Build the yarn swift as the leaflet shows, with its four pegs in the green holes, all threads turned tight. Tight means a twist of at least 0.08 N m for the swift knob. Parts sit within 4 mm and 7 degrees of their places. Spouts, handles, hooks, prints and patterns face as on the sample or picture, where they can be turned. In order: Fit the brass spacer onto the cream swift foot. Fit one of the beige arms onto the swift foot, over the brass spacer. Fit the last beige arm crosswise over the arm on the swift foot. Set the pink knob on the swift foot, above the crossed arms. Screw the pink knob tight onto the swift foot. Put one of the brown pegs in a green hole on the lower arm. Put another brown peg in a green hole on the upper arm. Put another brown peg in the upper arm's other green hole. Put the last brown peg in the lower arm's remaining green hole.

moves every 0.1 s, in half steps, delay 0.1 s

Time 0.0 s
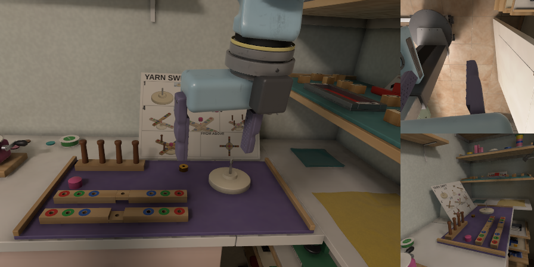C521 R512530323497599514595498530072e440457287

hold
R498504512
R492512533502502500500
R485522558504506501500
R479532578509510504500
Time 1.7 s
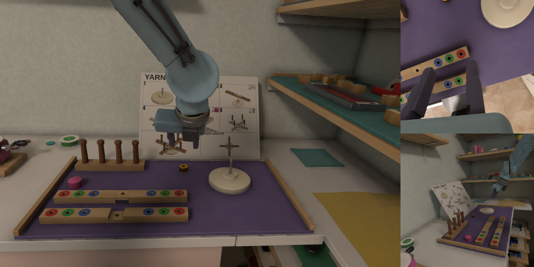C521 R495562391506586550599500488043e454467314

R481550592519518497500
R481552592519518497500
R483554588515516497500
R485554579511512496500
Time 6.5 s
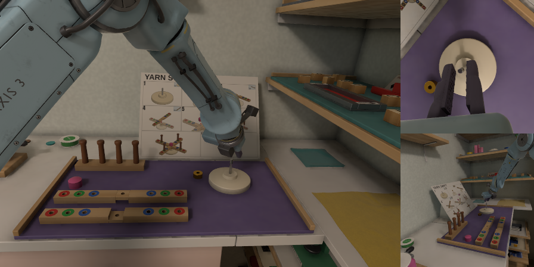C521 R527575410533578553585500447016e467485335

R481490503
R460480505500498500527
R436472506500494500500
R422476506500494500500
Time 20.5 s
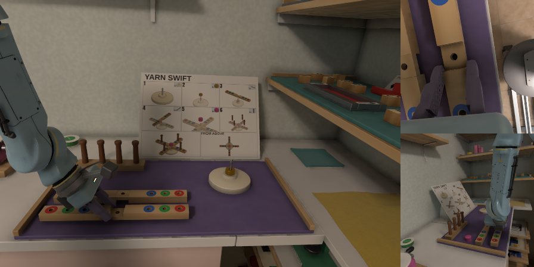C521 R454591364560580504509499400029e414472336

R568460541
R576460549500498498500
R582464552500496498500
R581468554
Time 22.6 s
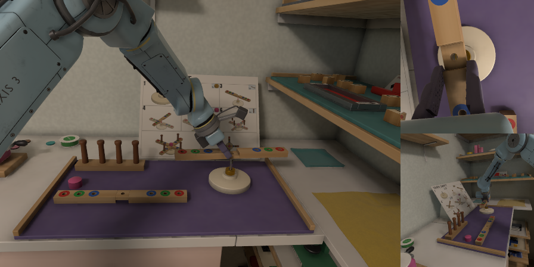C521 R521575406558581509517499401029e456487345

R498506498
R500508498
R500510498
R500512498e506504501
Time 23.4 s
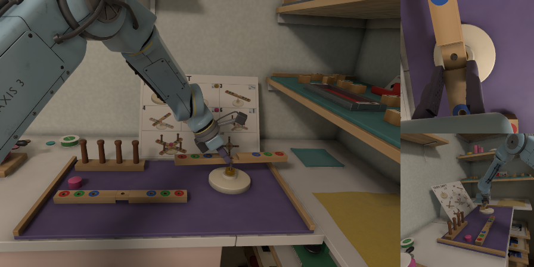C521 R521579406558581509517499401029e457488346

R500506500
R500506500
R502504500
R500506500
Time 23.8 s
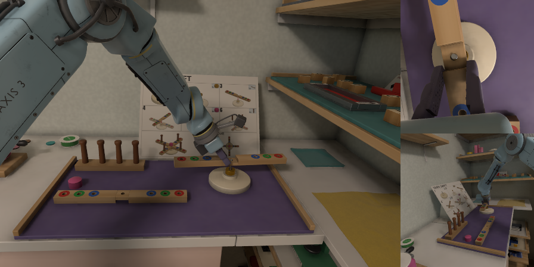C521 R521580406559581509517499401029e456489347

R500510500
R500500500500500500500
hold
hold
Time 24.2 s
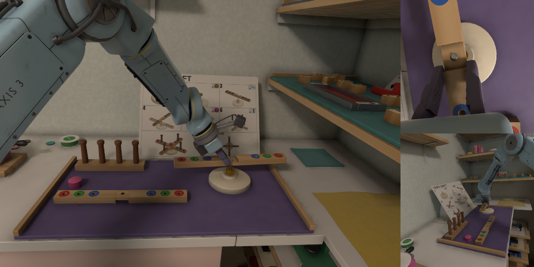C521 R521580406559580510517499401029e456489347

hold
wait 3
R502500500
hold
hold
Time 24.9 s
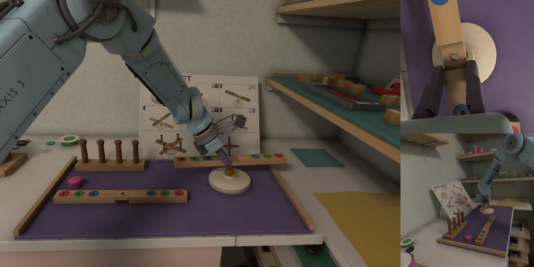C521 R521580406559580510517499401029e456489347

R502502498
hold
hold
R500502500
R500502500500500500500
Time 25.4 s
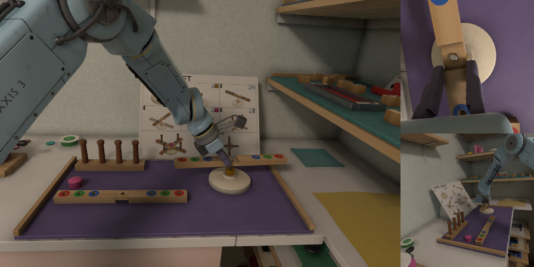C521 R521581406559581509517499402029e456489347

R500506500
R500510500
R500512500
R500512500
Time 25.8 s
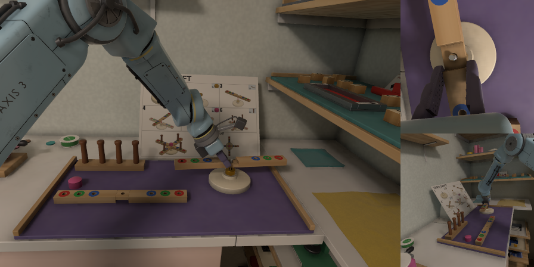C521 R521582406558581509517499401029e456490347

R500510500
R500510500
R500510500
hold
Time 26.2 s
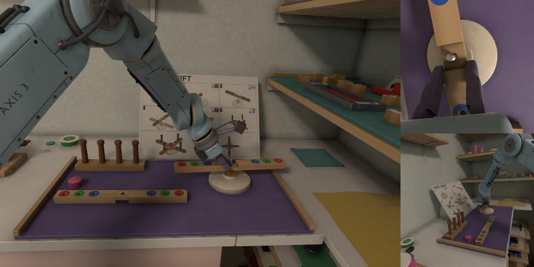C521 R521585406558581509517499402029e456491349

R500502502
hold
hold
R500504500500500500515
hold
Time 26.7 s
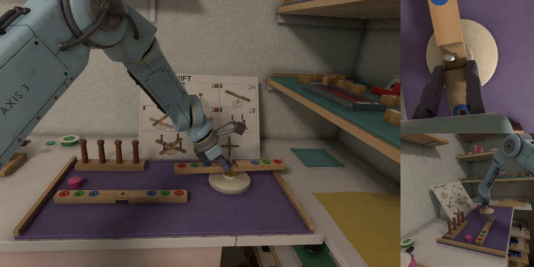C521 R521585406559580509517499401030e456491349

hold
hold
hold
hold
R496494497
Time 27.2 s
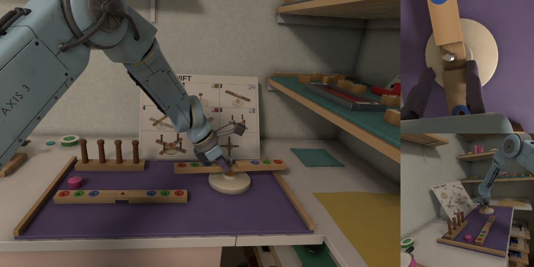C521 R521586406559580509517499401045e456491349

R489480494
R478470490
R469468490
R456468488
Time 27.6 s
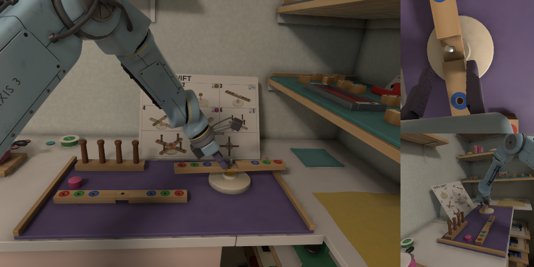C521 R517580404559580510517499401045e453487346

R435474480
R415482474500502500500
R406490470500504500500
R404494468498504500500
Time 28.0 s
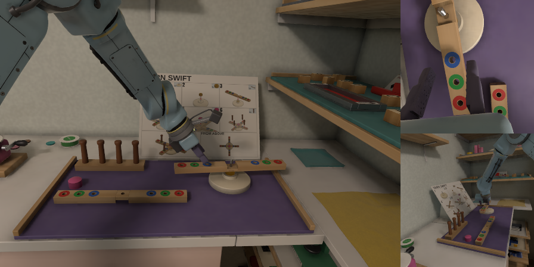C521 R500576399559580509516499401045e441479342

R403496465498504500500
R401498465
R401502465500504500500
R401504465500504500500e451482479
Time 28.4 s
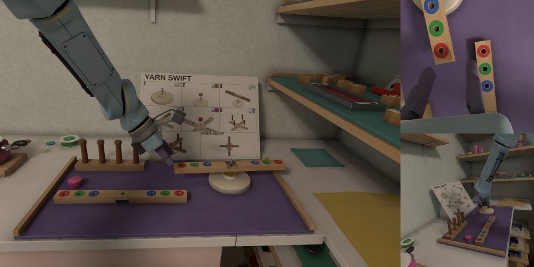C521 R481575392560580508514499401045e431474338

R401506465498504500500
R403510465498504500500
R403514465
R413520467498504500500
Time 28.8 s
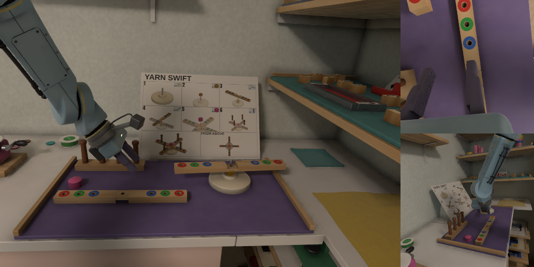C521 R457577383561579506512498401045e417470333

R428524472
R452528483
R479528492
R496524497
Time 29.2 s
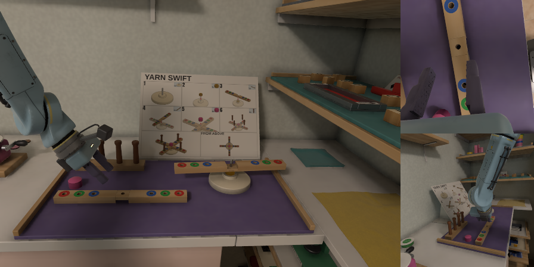C521 R446582379561579504510498401045e410472335

R502514500
hold
hold
hold
R504514501
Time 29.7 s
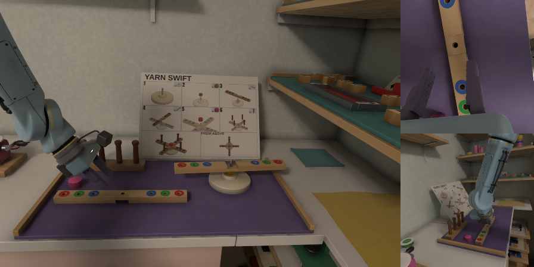C521 R447584379561579504510498401045e410473336

R508532501
R510542502500502500500
R510542502e498526534
R506534503e499522528
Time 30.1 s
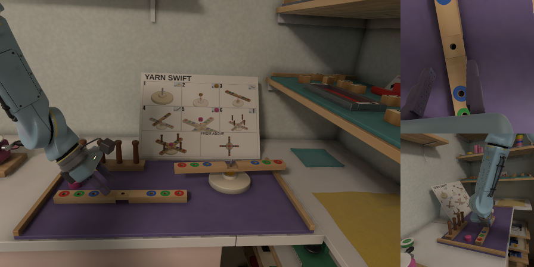C521 R448591379561579504509498400045e409478342

R503524505e498516520
R499512504
hold
R500500500
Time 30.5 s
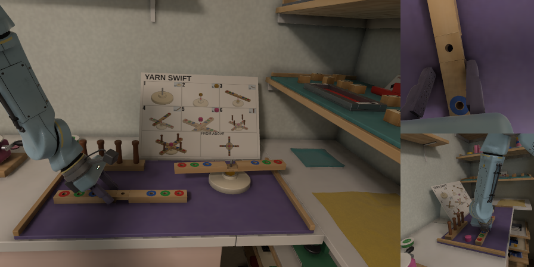C521 R449595380561579504509498400045e408480345

R500500500500500500474
hold
hold
hold
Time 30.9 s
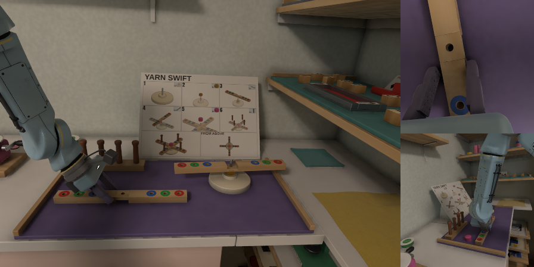C521 R449595380561579504509498400030e408480345

hold
hold
hold
hold
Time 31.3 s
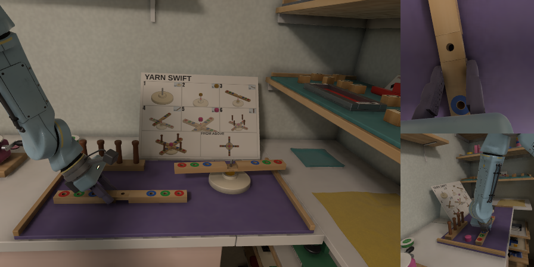C521 R449595380561579504509498400029e408480345

R502478498
R508454501
R527434507
R548426513
